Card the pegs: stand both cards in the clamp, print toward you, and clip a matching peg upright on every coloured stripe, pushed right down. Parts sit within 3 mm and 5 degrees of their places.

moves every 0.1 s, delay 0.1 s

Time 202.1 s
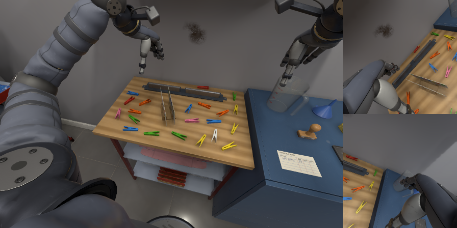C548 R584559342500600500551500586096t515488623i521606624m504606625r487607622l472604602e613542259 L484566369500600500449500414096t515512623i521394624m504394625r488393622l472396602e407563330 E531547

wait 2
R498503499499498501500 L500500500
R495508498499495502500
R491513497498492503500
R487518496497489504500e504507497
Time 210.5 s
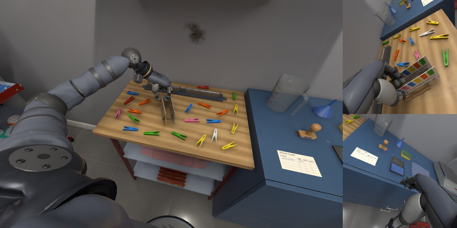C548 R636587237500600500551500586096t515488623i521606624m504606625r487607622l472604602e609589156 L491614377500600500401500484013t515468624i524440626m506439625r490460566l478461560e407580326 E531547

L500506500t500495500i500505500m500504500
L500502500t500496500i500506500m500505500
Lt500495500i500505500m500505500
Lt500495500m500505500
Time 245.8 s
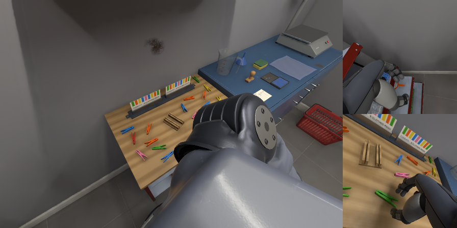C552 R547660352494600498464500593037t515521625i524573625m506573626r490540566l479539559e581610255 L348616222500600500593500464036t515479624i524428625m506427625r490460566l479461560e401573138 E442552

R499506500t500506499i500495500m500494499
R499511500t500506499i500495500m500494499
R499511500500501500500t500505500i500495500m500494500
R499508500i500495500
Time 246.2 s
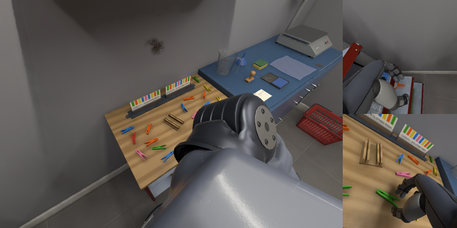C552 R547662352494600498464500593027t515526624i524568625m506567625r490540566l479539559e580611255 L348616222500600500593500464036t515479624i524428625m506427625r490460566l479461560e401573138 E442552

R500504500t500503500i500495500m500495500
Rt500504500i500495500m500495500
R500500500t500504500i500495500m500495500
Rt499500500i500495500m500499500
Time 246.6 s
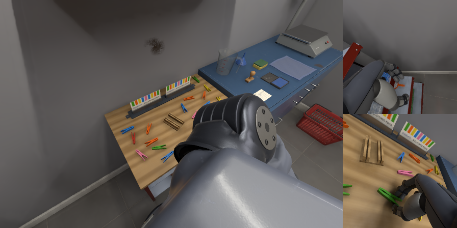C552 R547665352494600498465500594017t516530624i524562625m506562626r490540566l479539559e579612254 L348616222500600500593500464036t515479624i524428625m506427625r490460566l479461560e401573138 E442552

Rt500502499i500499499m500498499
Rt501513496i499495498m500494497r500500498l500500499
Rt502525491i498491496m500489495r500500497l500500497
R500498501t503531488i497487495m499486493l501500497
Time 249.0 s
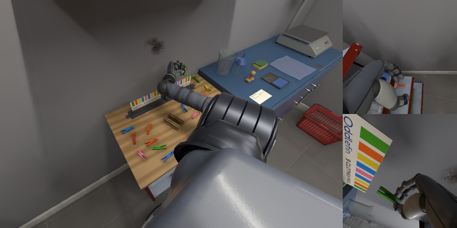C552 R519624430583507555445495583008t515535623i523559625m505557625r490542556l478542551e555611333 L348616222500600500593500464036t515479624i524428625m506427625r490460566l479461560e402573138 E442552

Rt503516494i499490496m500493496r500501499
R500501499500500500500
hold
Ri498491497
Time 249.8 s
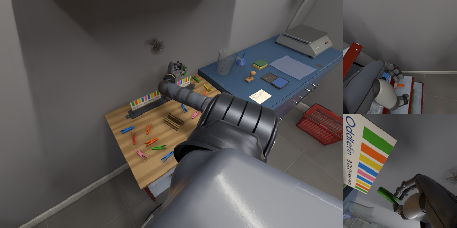C552 R519625430583507556444495583011t516533624i524559625m505559625r490543556l478542551e554611334 L348616222500600500593500464036t515479624i524428625m506427625r490460566l479461560e401573138 E442552

R506501503498500497500t504528488i497486494m499487494
R506502503498500497500m499487494
R505501503498500498500i498485494
R503500502498500499500t504523491i497487495m500490495
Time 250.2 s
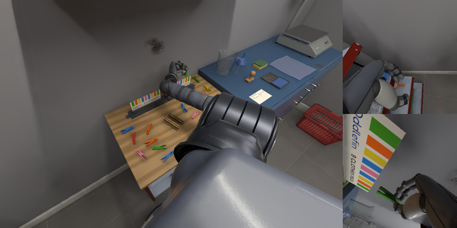C552 R522625431583506556444500583007t515535623i524558624m505557624r490543556l478542551e556610334 L348616222500600500593500464036t515479624i524428625m506427625r490460566l479461560e401573138 E442552

hold
R500500500
hold
hold
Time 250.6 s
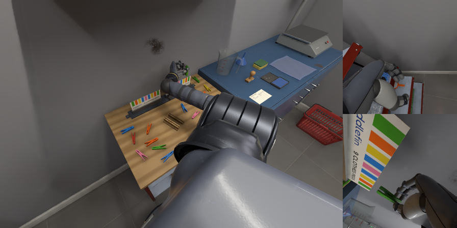C552 R523625432583506555444502583008t515535623i523558625m506557624r490543556l478542551e556609334 L348616222500600500593500464036t515479624i524428625m506427625r490460566l479461560e401573138 E442552

hold
R508504504498500499500
R514509509497500498500
R513511508
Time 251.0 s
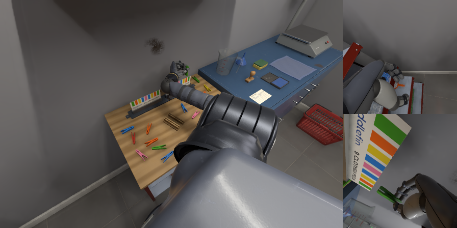C552 R524626433583506555444503583008t515535624i523559625m506557624r490543556l478542551e557609334 L348616222500600500593500464036t515479624i524428625m506427625r490460566l479461560e402573138 E442552

R507512504
R503512501
R500511500
R499508500
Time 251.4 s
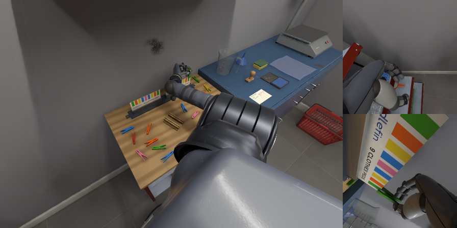C552 R527631435583506555445505583008t515535624i523559625m506557624r490543556l478542551e557609334 L348616222500600500593500464036t515479624i524428625m506427625r490460566l479461560e401573138 E442552

R500505500
R501503500
R500501500499500500500
R500500500
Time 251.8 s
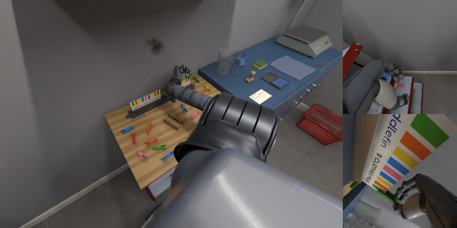C552 R527634435583506555445505583008t515535624i523559625m506557624r490543556l478542551e556610334 L348616222500600500593500464036t515479624i524428625m506427625r490460566l479461560e401573138 E442552

hold
hold
hold
R501500499t502518493i499490496m500493497
R501500498t501514495i500492497m500495498
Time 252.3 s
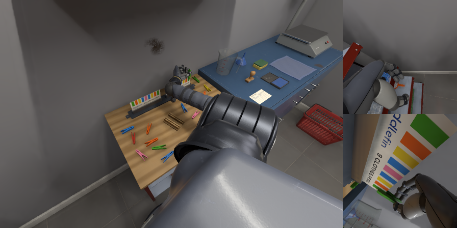C552 R527634435583506555445505583008t515535624i523559625m506557624r490543556l478542551e556610334 L348616222500600500593500464036t515479624i524428625m506427625r490460566l479461560e401573138 E442552

R501501499t501512497i500493498m500496499
R500502500t501510497i499494498
R500503500t500511497m500495498
R500504499i499494498
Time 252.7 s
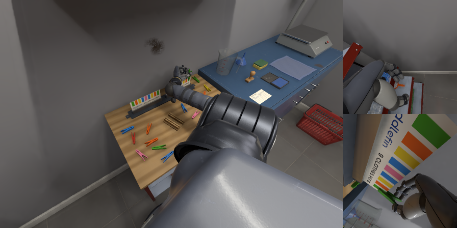C552 R528635435583506555445505583013t516531625i524560625m506559626r490543556l478542551e556610333 L348616222500600500593500464036t515479624i524428625m506427625r490460566l479461560e401573138 E442552

Rt499511497m500495498
hold
hold
Rt500506498i499497499m500498499
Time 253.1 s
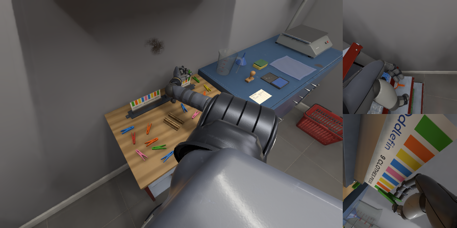C552 R528635435583506555444505583014t516531625i524560625m506559626r490543556l478542551e556610333 L348616222500600500593500464036t515479624i524428625m506427625r490460566l479461560e401573138 E442552

R500500500t501500500i499500500m500499500
R500499500t500499500i500502500m500501500
R499498499t500497500i500503500m500503500
R492493494t500497500i501504500m500504500
R486486487t499493500i500507500m500510500r500499502l500499501
R493482474t499492500i500509500m500511499r500496503l501497503e514497495
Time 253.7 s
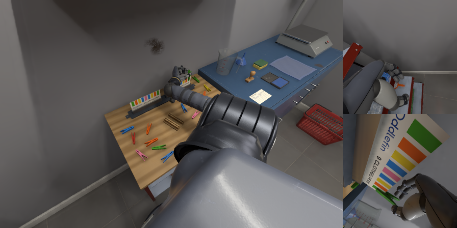C552 R525633433583506555444505583021t516527625i524564625m506563626r490543556l478542551e556610333 L348616222500600500593500464036t515479624i524428625m506427625r490460566l479461560e401573138 E442552

R506485464500501501500t499494500i500508500r500499505l500499504
R515509467497508506500r500499504l500499503
R518531476494515512500m500501500r500500506l500501504
R513533485489515522500l501499504
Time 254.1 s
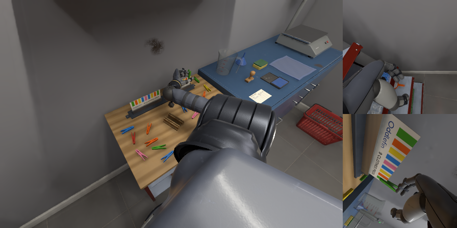C552 R528634420586514549451505587037t515521625i524573625m506573625r490541561l478540555e561611329 L348616223500600500593500464036t515479624i524428625m506427625r490460566l479461560e401573139 E442552

R509522492486513531500r500500504l501499504
R508513495486510536500
R509509496486507538500
R509507497487505538500
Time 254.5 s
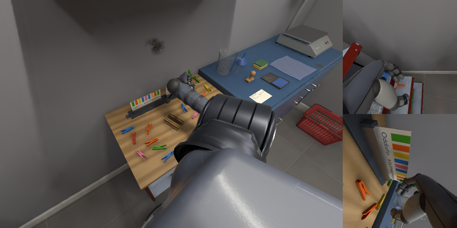C552 R532645415575561526465503594038t515520625i524573625m506573625r490540566l479539559e560617322 L348616222500600500593500464036t515479624i524428625m506427625r490460566l479461560e402573138 E442552

R508508498488504538500
R508511498488503538500
R508513498489502538500
R508515499490501535500
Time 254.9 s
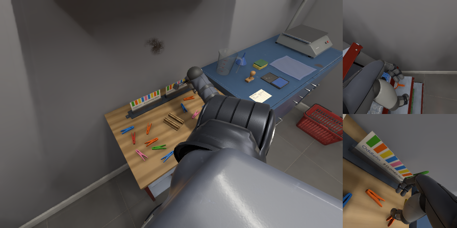C552 R534650413529595508469502595038t515520625i524573625m506573625r490540566l479539559e562619317 L348616222500600500593500464036t515479624i524428625m506427625r490460566l479461560e402573138 E442552

R506518499492500529500
R503519499495500518500
R501518499498500507500
R500511500
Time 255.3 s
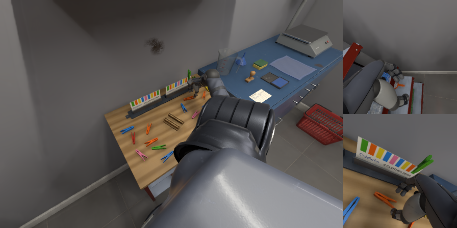C552 R535658412494600498469500595038t515520625i524573625m506573625r490540566l479539559e562620314 L348616222500600500593500464036t515479624i524428625m506427625r490460566l479461560e401573138 E442552

R499503500500500500500
hold
hold
R501506500t500506500i500496500m500496500
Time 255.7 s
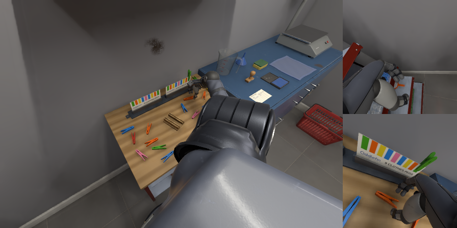C552 R535660412493600498469500595038t515520625i524573625m506573625r490540566l479539559e562621313 L348616222500600500593500464036t515479624i524428625m506427625r490460566l479461560e401573138 E442552

R501512500500499500500i500495500m500495500
R500512500t500506500i500495500m500495500
R500508500t500505500i500495500m500495500
R500504500t500505500i500495500m500495500
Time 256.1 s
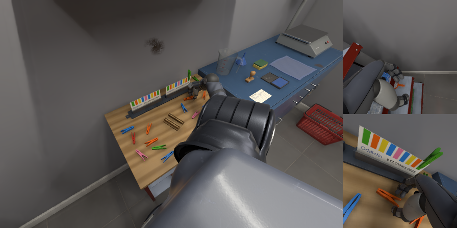C552 R535664412493600498468500595027t515526625i524568625m506568625r490540566l479539559e561621313 L348616222500600500593500464036t515479624i524428625m506427625r490460566l479461560e401573138 E442552

Rt500505500i500495500m500495500
Rt500505500i500495500m500495500
Rt500505500i500495500m500495500
Rt500501500i500495500m500499500
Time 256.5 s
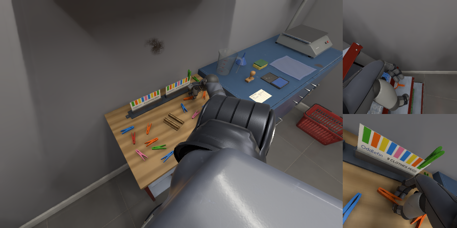C552 R535665412493600498468500595016t515531625i524562626m506563626r490540566l479539559e561621313 L348616222500600500593500464036t515479624i524428625m506427625r490460566l479461560e401573138 E442552

Rt500508497i499497499m500497498
Rt502521492i498492497m500492496r500500498l500501498
R500498500t504532486i497487494m499486493r500500497l501500497
R499486500t504532486i497485494m499485493l501501497
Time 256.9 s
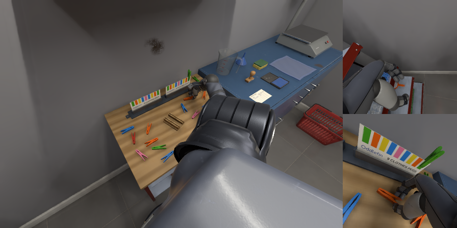C552 R535665412493600498468500595013t515534624i524561625m507562625r490540565l478539558e561622313 L348616222500600500593500464036t515479624i524428625m506427625r490460566l479461560e401573138 E442552

R497471501500500499500i497484493m499486493r500500497l501501497
R489459504503499493500t503522491i498486495m500489496r500500497
R482454506506497485500t503516494i499488496m500492497l500500498
R478461506510495475500t504520492i499486495m499491496r500500497l500500498
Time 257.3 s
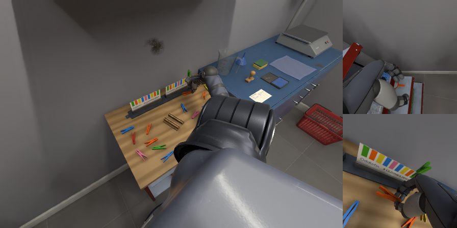C552 R532651414501600501467499594005t515539623i523559625m507558624r490540561l479540555e562620315 L348616222500600500593500464036t515479624i524428625m506427625r490460566l479461560e401573138 E442552

R478471505514495468500t504524489i498485494m499489494l500500498
R479477504516494465500t504523490i497487495m499490495r500501497l500501498
R481480504517494464500t503520492i497489496m499491496l500501498
R482482504519494464500t503517493i498490496m499493497r500501498
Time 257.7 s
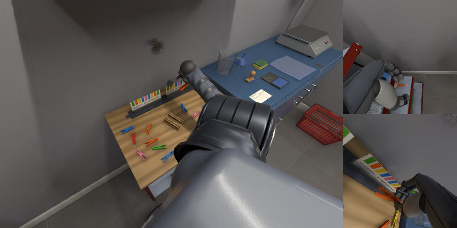C552 R525638417546586523458498591005t515538623i523559625m506558624r490541558l478541552e563615323 L348616222500600500593500464036t515479624i524428625m506427625r490460566l479461560e402573138 E442552

R483482504520494465500l500501499
R483482504521494465500r500501499
R484483505521495466500
R486485510519496471500
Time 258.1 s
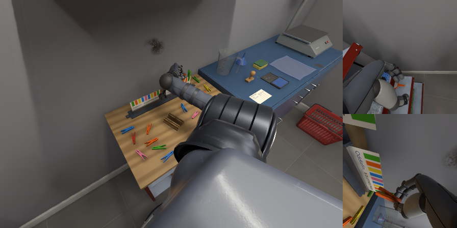C552 R518628419578540548449496586007t514537623i524559625m506559624r490542556l478542551e560611330 L348616222500600500593500464036t515479624i524428625m506427625r490460566l479461560e401573138 E442552

R489488514516496477500e489494513
R495498516509498487500e492495510
R501505516503499496500
R502505510
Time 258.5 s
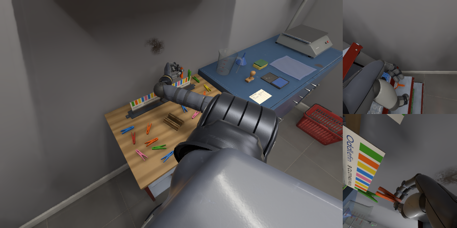C552 R515624426583507556445495583007t515537623i524559625m506559624r490542556l478542551e555609335 L348616222500600500593500464036t515479624i524428625m506427625r490460566l479461560e402573138 E442552

hold
hold
hold
R507502503500500499500
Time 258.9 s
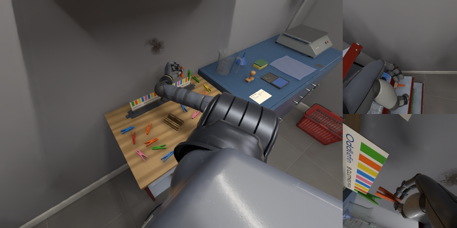C552 R515624427582507556444495583007t515537623i524559625m506559624r490542556l478542551e554609336 L348616222500600500593500464036t515479624i524428625m506427625r490460566l479461560e401573138 E442552

R515504506501500499500
R518506509
R516508510
R512510507
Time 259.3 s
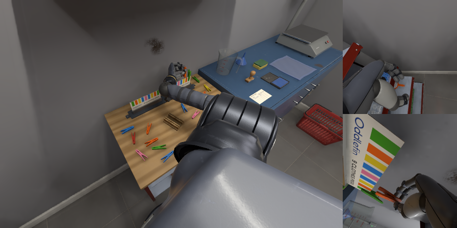C552 R521626430582506556444494583007t515537623i524559625m506559624r490542556l478542551e556608335 L348616222500600500593500464036t515479624i524428625m506427625r490460566l479461560e401573138 E442552

R507511504
R502511502
R500510500
R500508500
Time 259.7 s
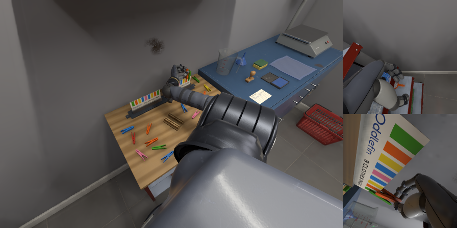C552 R524631432583506556444494583007t515537623i524559625m506559624r490542556l478542551e557608335 L348616222500600500593500464036t515479624i524428625m506427625r490460566l479461560e401573138 E442552

R500507500t504518493r499501499
hold
hold
hold
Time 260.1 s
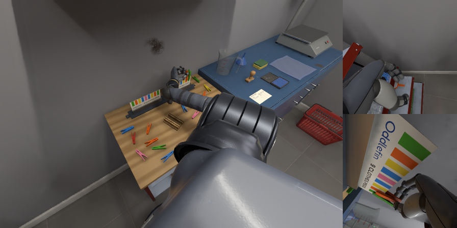C552 R523634432582506556444494583007t515537623i524559625m506559624r490543556l478542551e556609334 L348616222500600500593500464036t515479624i524428625m506427625r490460566l479461560e401573138 E442552

hold
hold
R501499500
hold
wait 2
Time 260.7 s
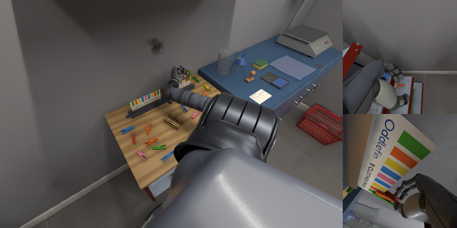C552 R524633432582506556444494583007t515537624i524559625m506559624r490543556l478542551e556609334 L348616222500600500593500464036t515479624i524428625m506427625r490460566l479461560e401573138 E442552

R501500499t503513495i498491496m500494497
R501501498t503510497i498493497m500496498
Rt502508498i499494498m500497499
R500502499t501509498i499494498m500497499
R500503500t501510497i499494498m500497499
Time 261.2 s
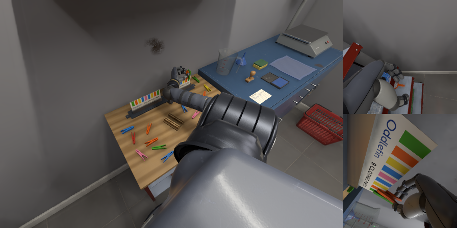C552 R524634432582506556444494583012t516533625i523560625m506560625r490543556l478542551e556609334 L348616222500600500593500464036t515479624i524428625m506427625r490460566l479461560e401573138 E442552

R500504500t501510497i499495498
hold
R500501500t501509498i499495499
hold
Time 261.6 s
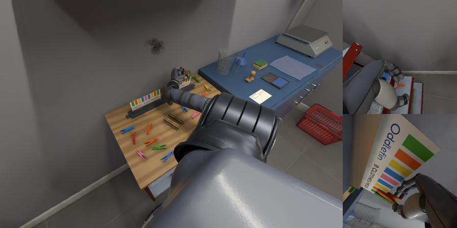C552 R524635431582506556444494583014t516532625i524560625m506561625r490543556l478542551e556610334 L348616222500600500593500464036t515479624i524428625m506427625r490460566l479461560e401573138 E442552

Ri499495499
Rt501507498i500497499m500497499
Rt500502499i500499499m500499499
R500499500t500499500i500501500m500501500
Rt500498500i500502500m500502500
R499497499t500497500i500503500m500503500
R492492494t500496500i500504500m500504500
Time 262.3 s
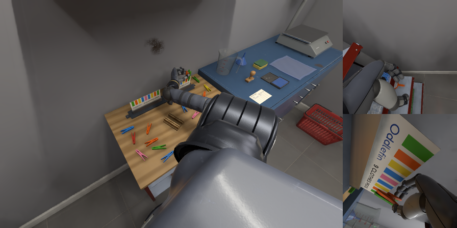C552 R524635431582506556444495583018t515530625i524562625m506563626r490543556l478542551e556610334 L348616222500600500593500464036t515479624i524428625m506427625r490460566l479461560e401573138 E442552

R486486487t500490500i500511500m500510500r500498504l501498503
R494479476i500508500m500508500r500499504l500499502
R508475469499502501500i500506500r500498507l501498505
R520478475495510508500t500498499l500499503
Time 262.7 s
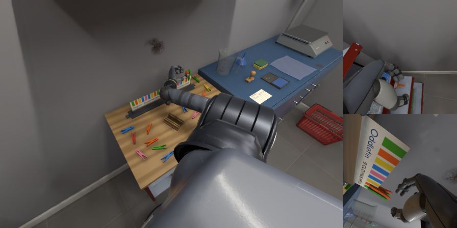C552 R521628424582506556444495583036t515521625i524572625m506572626r490541559l478541553e559609333 L348616222500600500593500464036t515479624i524428625m506427625r490460566l479461560e402573138 E442552

R527485486491520516500r500500504e500502498
R527494498490525521500r500500502l500500502
R523500508491527524500r500500502
R522502512493528526500r500500502
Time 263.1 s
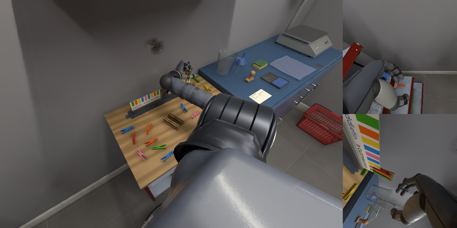C552 R532623418590534528472495596038t515520624i524573625m506573626r490541564l478539557e560610332 L348616222500600500593500464036t515479624i524428625m506427625r490460566l479461560e401573138 E442552

R523501511496529526500l501500502
R523501510499528526500
R523501510503528526500
R524502509506528526500
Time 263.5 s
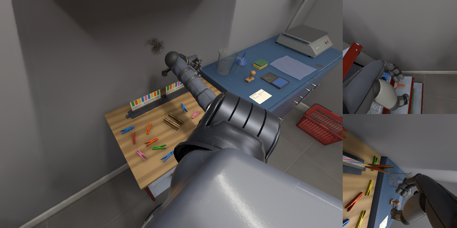C552 R542625422572568490517497599038t515520624i524573625m506573626r490541566l479539559e547611337 L348616222500600500593500464036t515479624i524428625m506427625r490460566l479461560e401573138 E442552

R524504508508527525500
R524506508511527524500
R525509507514528522500
R525515506516528520500
